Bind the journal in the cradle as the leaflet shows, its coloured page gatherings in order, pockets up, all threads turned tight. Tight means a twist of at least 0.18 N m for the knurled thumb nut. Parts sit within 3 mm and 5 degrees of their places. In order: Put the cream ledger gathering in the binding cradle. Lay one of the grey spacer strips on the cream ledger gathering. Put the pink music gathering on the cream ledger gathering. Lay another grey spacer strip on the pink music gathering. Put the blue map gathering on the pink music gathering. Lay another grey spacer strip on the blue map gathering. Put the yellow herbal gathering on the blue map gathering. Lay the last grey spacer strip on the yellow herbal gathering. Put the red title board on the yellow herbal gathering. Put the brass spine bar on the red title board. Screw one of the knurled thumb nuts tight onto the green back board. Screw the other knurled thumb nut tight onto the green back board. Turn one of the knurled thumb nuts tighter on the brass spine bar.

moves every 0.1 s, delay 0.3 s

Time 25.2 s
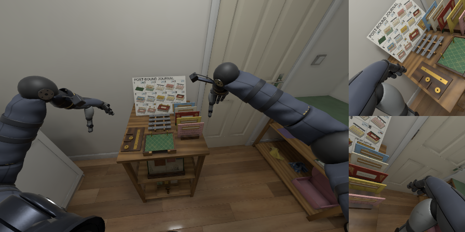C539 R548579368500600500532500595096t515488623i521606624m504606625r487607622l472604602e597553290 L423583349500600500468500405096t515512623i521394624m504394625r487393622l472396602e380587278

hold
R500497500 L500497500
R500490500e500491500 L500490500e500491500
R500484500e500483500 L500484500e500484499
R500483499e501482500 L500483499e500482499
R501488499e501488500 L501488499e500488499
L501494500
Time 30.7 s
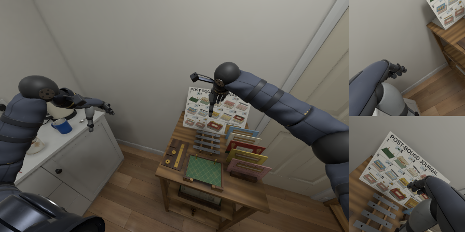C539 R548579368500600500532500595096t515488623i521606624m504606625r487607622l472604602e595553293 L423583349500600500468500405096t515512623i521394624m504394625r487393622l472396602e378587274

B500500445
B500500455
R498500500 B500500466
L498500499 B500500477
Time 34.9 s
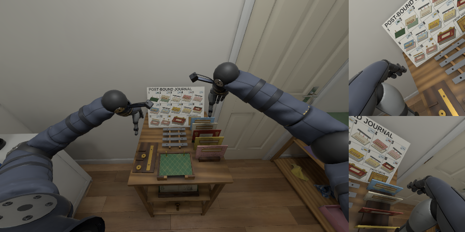C539 R548579368500600500532500595096t515488623i521606624m504606625r487607622l472604602e596553290 L459596358500600500503500400096t515512623i521394624m504394625r487393622l472396602e391580304

R483505500500500514500e503503499
R479506499499501517500e504504498
R475506498498502520500e504503498
R471505497498503523500e505506497
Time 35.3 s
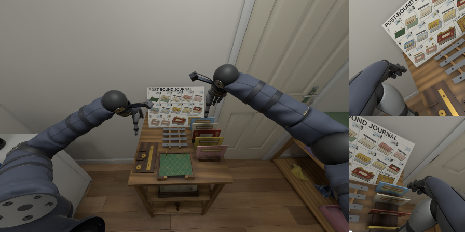C539 R543581368488599500532504595096t515488623i521606624m504606625r487607622l472604602e597553290 L460596358500600500503500400096t515512623i521394624m504394625r487393622l472396602e391580304

R469502496496504527500e505508497
R467499495494505531500e506508496
R466494495493506534500e507505496
R467489494491508536500e507506496
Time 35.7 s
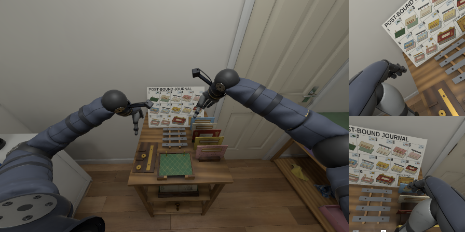C539 R529583367457590498532517593096t515488623i521606624m504606625r487607622l472604602e598555289 L459596358500600500503500400096t515512623i521394624m504394625r487393622l472396602e391580304

R470484495487511539500e507510495
R473478497484512542500e507508495
R479474500482514544500e508508494
R488471504479516546500e508510494
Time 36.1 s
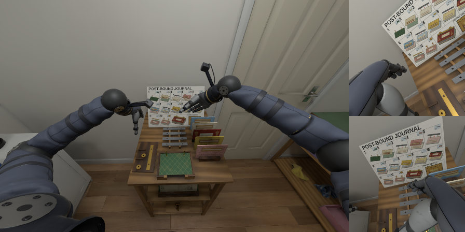C539 R513577365417556496526544586096t515488623i521606624m504606625r487607622l472604602e601557288 L459595358500600500503500400096t515512623i521394624m504394625r487393622l472396602e392580304

R498469509476516548500e508512493
R507468514474516548500e507509494
R513466516474517548500e506506495
R516465514475516547500e505504496
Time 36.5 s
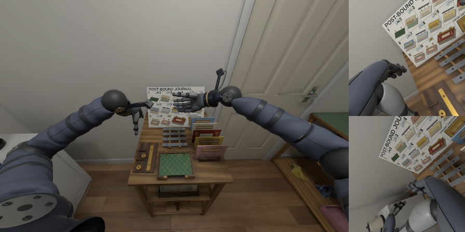C539 R504563366401491511500577564096t515488623i521606624m504606625r487607622l472604602e604562286 L459596358500600500503500400096t515512623i521394624m504394625r487393622l472396602e391580304

R521467513476514547500e505502496
R527473514476513548500e503504497
R532481514475513549500e503504497
R536490513475512549500e503504497
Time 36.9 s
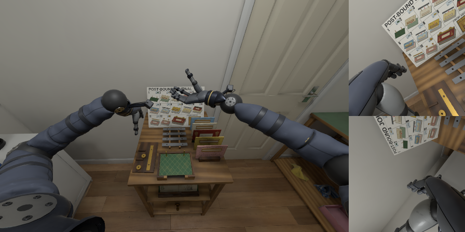C539 R512546374436439547452579537096t515488623i521606624m504606625r487607622l472604602e607564283 L459596358500600500503500400096t515512623i521394624m504394625r487393622l472396602e391580304

R540500512476513548500e503503497
R541508509476513549500e503503497
R540517506476513550500e502503498
R534522504475513551500e499505500
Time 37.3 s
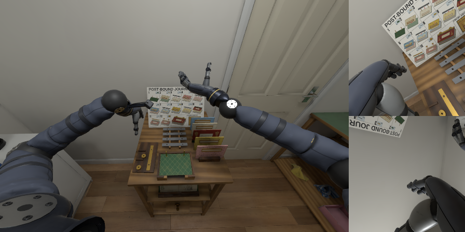C539 R529540382497438579412538527096t515488623i521606624m504606625r487607622l472604602e608565282 L459596358500600500503500400096t515512623i521394624m504394625r487393622l472396602e391580304

R524523501475511550500e496506502
R515525499476509547500e494508503 L500500500
R511529498476509543500e494508503
R512534497476510538500e495507502
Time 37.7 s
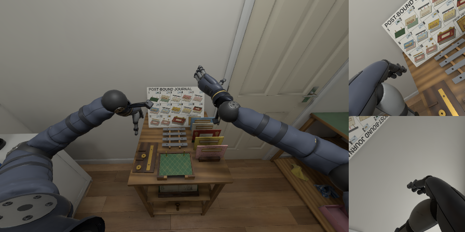C539 R547550385544490589411480542096t515488623i521606624m504606625r487607622l472604602e609567281 L459596358500600500503500400096t515512623i521394624m504394625r487393622l472396602e391580304

R512538494475512533500e497505501
R511539490475512529500e497505501
R507536486476512526500e497508500
R504533483477512523500e497507500
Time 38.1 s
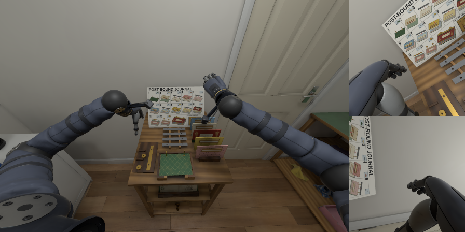C539 R553566383544550574443452567096t515488623i521606624m504606625r487607622l472604602e607570282 L460596358500600500503500400096t515512623i521394624m504394625r487393622l472396602e391580304

R501530482479510520500e498505500
R498525481480509518500e499503500
R497521481482508516500
R496517482484507513500
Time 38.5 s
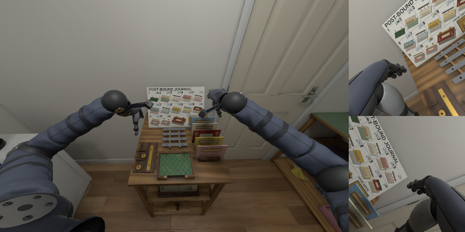C539 R555583375528586542474465590096t515488623i521606624m504606625r487607622l472604602e606573282 L459596358500600500503500400096t515512623i521394624m504394625r487393622l472396602e391580304

R496514483486506511500
R496510485488505509500e499501500
R497508488490503506500e499499501
R498505491493502504500e499500501
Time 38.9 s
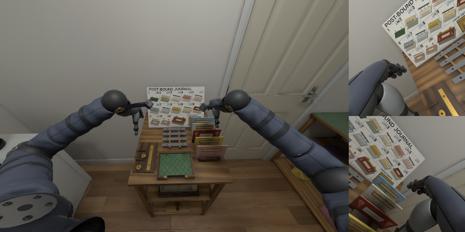C539 R553593366510598515491486599096t515488623i521606624m504606625r487607622l472604602e605576282 L459596358500600500503500400096t515512623i521394624m504394625r487393622l472396602e391580304

R498503494495502503500e499500501
R499501497497501502500
hold
R500500500
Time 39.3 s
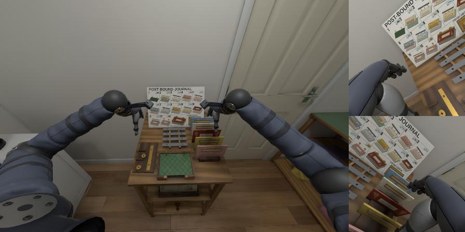C539 R551596360501600502497499600096t515488623i521606624m504606625r487607622l472604602e605576281 L459596358500600500503500400096t515512623i521394624m504394625r487393622l472396602e391580304

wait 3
Li499500500m500513500r500505501
Li496500500m500539491r500528499l501515506
Li495500500m501556468r501560478l505546502
Li495500500m502546454r502559452l507563478
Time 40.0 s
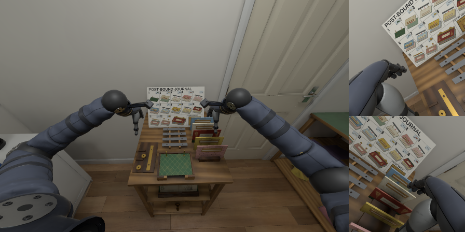C539 R551596360500600500497500600096t515488623i521606624m504606625r487607622l472604602e605576282 L459596358500600500503500400096t515512623i521394624m504394625r487393622l472396602e391580304

Lm502523460r504534447l506547454
Lm501506479r502508466l504519457
Ll500500479
Ll500498495
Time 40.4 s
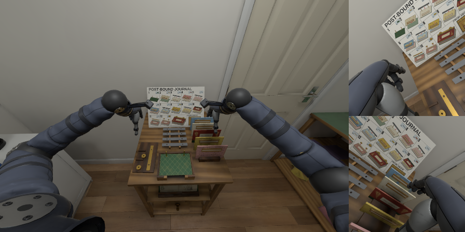C539 R551596360500600500497500600096t515488623i521606624m504606625r487607622l472604602e605576282 L459596358500600500503500400075t515512623i516395624m505450596r488452600l475442604e391580304

Rt500501500i500499500m500499500r500499500 Lt500499500i500502501m500500499l500500497
R500501501t500509501i500491501m500491500r500491500l500493504 L500505502t500491502i500515502
R500501503t500511501i500487501m500488500r500488500l500491505 L500513505t500488501i500517499
R500503508501499500500t500515501i500486501m500488500r500488500l501491504 L500527510501500500500t500486500i500513497
